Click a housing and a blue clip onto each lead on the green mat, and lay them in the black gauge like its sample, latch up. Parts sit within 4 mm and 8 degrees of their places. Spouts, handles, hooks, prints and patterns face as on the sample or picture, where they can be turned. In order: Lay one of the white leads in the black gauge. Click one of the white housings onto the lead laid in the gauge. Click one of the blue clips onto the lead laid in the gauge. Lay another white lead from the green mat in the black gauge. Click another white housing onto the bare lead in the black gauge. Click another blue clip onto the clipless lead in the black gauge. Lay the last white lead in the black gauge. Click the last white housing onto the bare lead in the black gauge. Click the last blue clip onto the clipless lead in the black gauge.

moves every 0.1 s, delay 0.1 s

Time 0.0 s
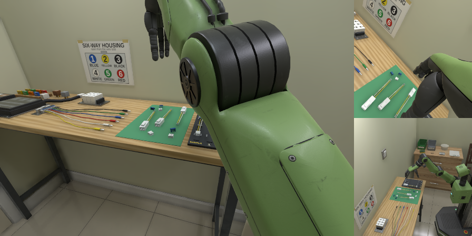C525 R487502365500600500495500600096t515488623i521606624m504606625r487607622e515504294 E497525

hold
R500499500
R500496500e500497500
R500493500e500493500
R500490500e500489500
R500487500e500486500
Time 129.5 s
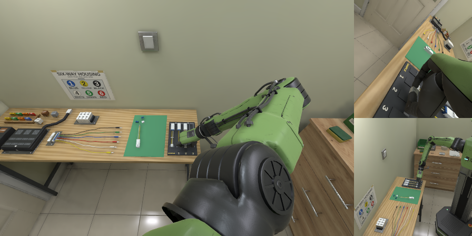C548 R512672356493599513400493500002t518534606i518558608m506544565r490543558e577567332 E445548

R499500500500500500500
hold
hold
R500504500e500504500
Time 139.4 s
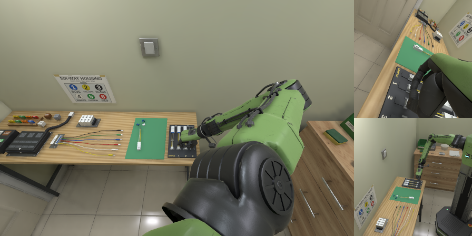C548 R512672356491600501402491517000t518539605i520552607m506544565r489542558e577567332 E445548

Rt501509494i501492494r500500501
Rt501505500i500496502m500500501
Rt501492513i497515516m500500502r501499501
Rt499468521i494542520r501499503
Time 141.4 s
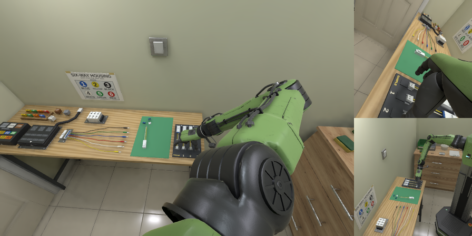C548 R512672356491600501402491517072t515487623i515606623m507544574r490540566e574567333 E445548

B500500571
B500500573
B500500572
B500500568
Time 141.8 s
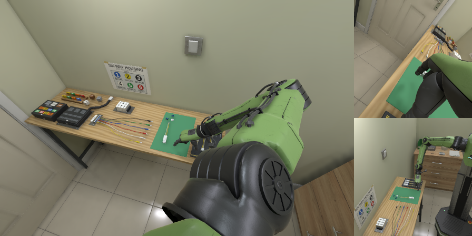C548 R512672356491600501402491517072t515487623i515606623m507544574r490540566e574567334 E445548

B500500560
B500500549
B500500536
B500500521
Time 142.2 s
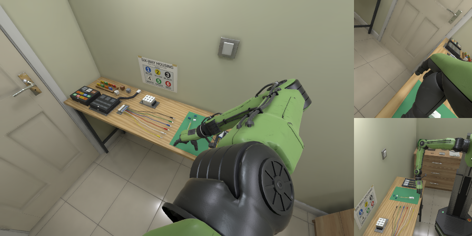C548 R512672356492600501402492517072t515487623i515606623m507544574r490540566e576567333 E445548

R501500500
hold
R501500500
hold
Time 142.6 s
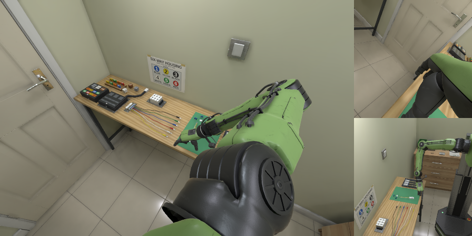C548 R512672356491600501402491517072t515487623i515606623m507544574r490540566e577567332 E445548

hold
hold
hold
hold
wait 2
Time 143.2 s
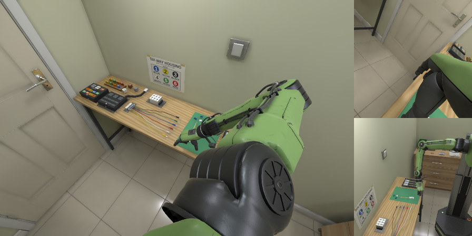C548 R512672356491600501402491517072t515487623i515606623m507544574r490540566e577567332 E445548

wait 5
R502498509500502500500t500512502i500487502
R504495520499504499500t500518502i500481502
R506492531498506499500i500483501
R507489538498507498500t500511500i500487500
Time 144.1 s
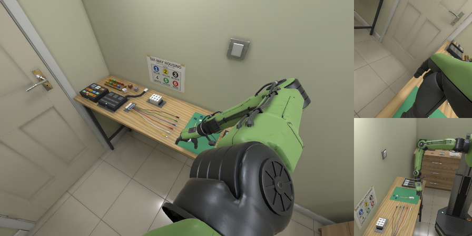C548 R513670362492600500403492521051t515501625i515590625m507544574r490540566e575566334 E445548

R509486543499509498500t500511499i500487500
R511484546499510498500t500513499i500487500
R513481546499510498500t500512500i500488500
R513479546499510498500t500510500i500496500
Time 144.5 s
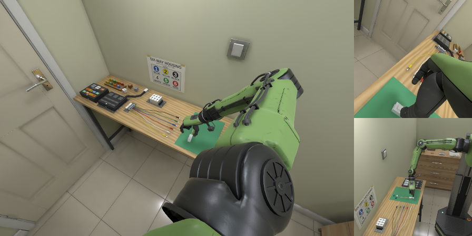C548 R518664380495600499406495534028t515515624i515574625m507544574r490540566e569560339 E445548

R513478545500511498500t500508500i500496500
R514477543500511498500t500505499i500492498r500500499
R515475541500511498500t500500501i500498500r500499500
R515473540500511498500t500505499i500496499r500499500
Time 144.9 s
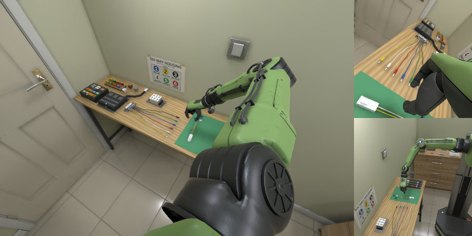C548 R524654399497600498412498548015t515525624i516566624m507544574r490540566e564555343 E445548

R514475536501511498500t501519495i502484495m500500498r500500498
R512477531501510498500t500505499i500498500m499500500r500501500
R510482523501507499500t501512497i501490498m500500498r500501498
R507486516501505499500t499490503i498511503m500500502r500500501
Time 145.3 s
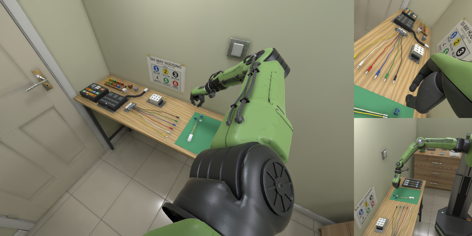C548 R530644414499600499421500561002t516535622i516559623m506544573r490540565e560552346 E445548

R504493509
hold
Ri500504501r500500501
hold
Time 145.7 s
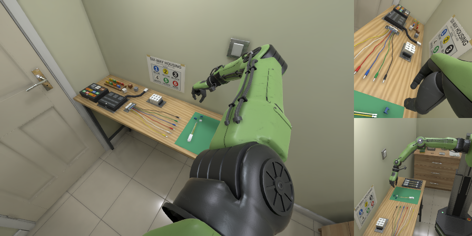C548 R531641417500600500423500563014t515526624i515567625m506544575r490540566e559551346 E445548

hold
R499504500e500504500
R499511500e500511500
R500518500e500519500
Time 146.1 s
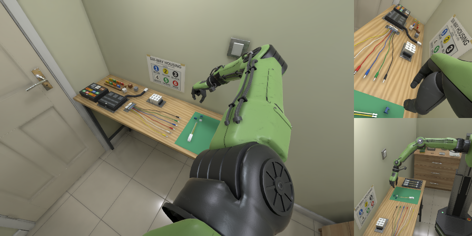C548 R531641417500600500423500563015t515526624i515568626m506544575r490540566e559551346 E445548

R500524500e501522499
R500529501e502524499
R500528501e501524499
R500525501e501523500
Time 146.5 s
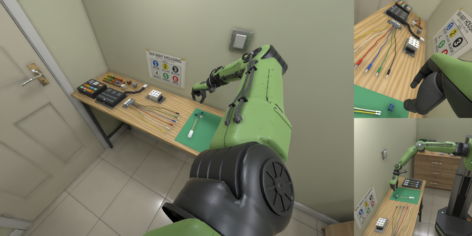C548 R531643417501600500423500564015t515526624i515568626m506544575r490540566e559551346 E445548

R499524502e501523500
R499523502e500522500
R499523502e500522500
R500522502e500522500
